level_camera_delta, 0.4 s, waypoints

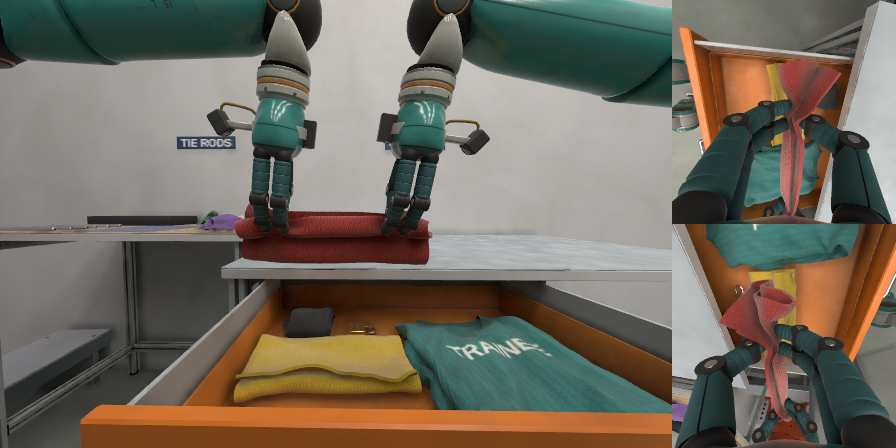R 81 16 301, -14 97 20, -1 20 -98, 4, tips 0 -23 144, 12 -3 144, -12 -2 145. L -82 14 301, -13 97 21, 1 -21 98, 2, tips 0 20 144, 12 0 145, -12 1 145. Base. Head 0 3. Camera 277, 0 5 100, 100 0 0

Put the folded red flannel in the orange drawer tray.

R501501501500500500496t500524489i500485491m500483489 L501500501500500500498t500475488i500517490m500516491 B498506500
